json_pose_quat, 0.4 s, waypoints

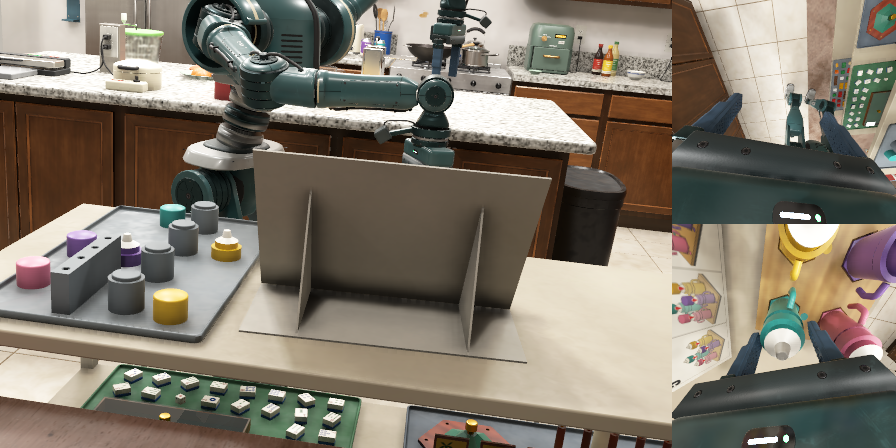R 576 -324 125, 0 -1 -100, -72 69 0, 64. L 372 282 310, 0 0 -100, 0 -100 0, 110. Base. Camera 1040 -1583 494, -43 85 -29, 88 47 8
{"right": {"position": [0.576, -0.324, 0.125], "rotation": [0.003, 0.394, -0.919, 0.002], "gripper": 0.064}, "left": {"position": [0.372, 0.282, 0.310], "rotation": [0.000, 1.000, 0.000, 0.000], "gripper": 0.110}, "base": [0.000, 0.000, 0.000]}

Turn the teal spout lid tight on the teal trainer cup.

{"right": {"position": [0.576, -0.325, 0.124], "rotation": [0.002, 0.728, -0.686, 0.002]}}
